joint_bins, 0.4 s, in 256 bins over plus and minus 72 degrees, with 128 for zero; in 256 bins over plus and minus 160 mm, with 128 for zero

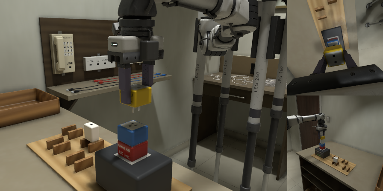R joints -49 105 91 56 77 97 78, 853 220 234, 0 -1 -100, -100 -6 0, 49. Torso joints 632. Camera 1162 596 368, -63 -73 -27, -75 66 1

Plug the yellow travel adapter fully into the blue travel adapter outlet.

129 127 129 127 129 127 128 91 128
